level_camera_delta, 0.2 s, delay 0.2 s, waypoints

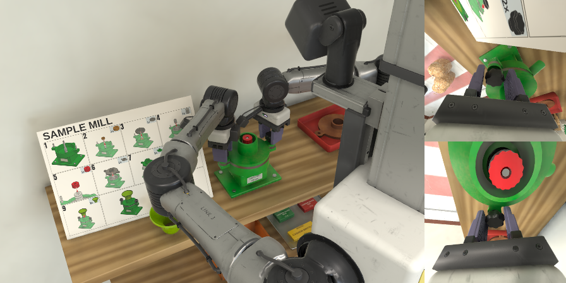R 127 894 1100, 0 100 0, -68 0 73, 33. L -13 894 1034, 0 100 0, 30 0 96, 40. Base. Camera 1026, -3 64 77, 100 5 0

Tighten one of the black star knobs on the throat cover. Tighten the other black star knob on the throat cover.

R501500501500501500467 L500500500500501500460 B500500500
